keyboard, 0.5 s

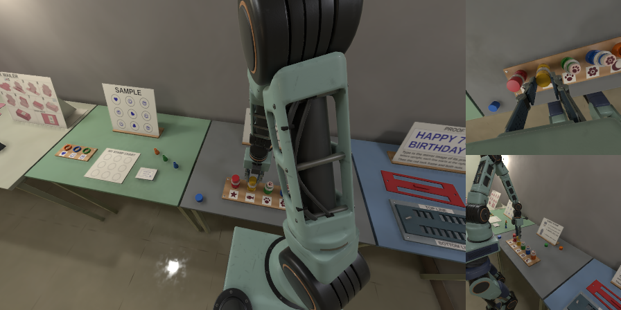R 91 659 344, 0 100 0, 98 0 -19, 34. Base. Camera 772, 0 81 58, 100 0 0

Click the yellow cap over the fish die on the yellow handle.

> d1 f25 x34
